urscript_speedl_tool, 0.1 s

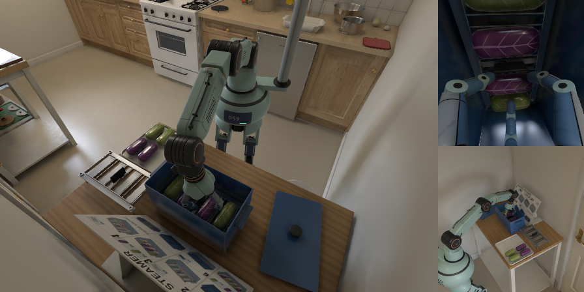R -38 643 370, 17 99 4, 89 -17 43, 64, tips 0 -40 147, 35 20 146, -35 20 147. Base. Camera 750, 0 72 69, 100 0 0

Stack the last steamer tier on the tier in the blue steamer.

speedl(in_tool([0.003, 0.025, -0.204, 0.06, -0.05, 0.04]), a=5)
rq_move(160)
set_thumb([0.000, 0.060, 0.000])
set_index([-0.050, -0.024, 0.000])
set_middle([0.048, -0.029, 0.000])
set_base([0.000, 0.000, 0.00])
